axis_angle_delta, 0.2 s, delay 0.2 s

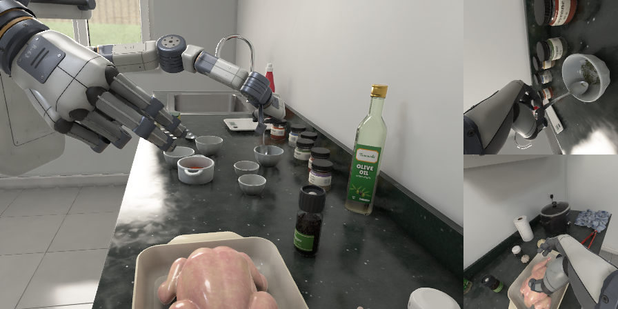R 557 -290 285, 50 56 -66, 74 -68 -1, 59, tips 14 10 124, 24 83 126, 7 83 125, -10 40 66, -21 39 59. L 543 420 114, -51 65 -56, -83 -55 11, 0, tips 18 -38 106, 19 -56 107, 7 -44 67, -10 -41 60, -21 -41 54. Camera 731 -617 388, -25 91 -35, 96 27 3

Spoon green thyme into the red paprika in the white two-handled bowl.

right position: 0.0 0.0 0.0; gripper: 5.8; thumb: 0.0 0.0 0.0; index: 0.0 0.0 0.0; middle: 0.0 0.1 0.0; ring: 0.0 0.0 0.0; little: 0.1 0.0 0.0
left position: -0.3 0.5 0.0; thumb: 0.0 -0.4 -0.2; index: 0.1 0.4 -0.2; middle: 0.0 0.0 -0.1; ring: 0.0 0.0 0.0; little: 0.0 0.0 -0.1
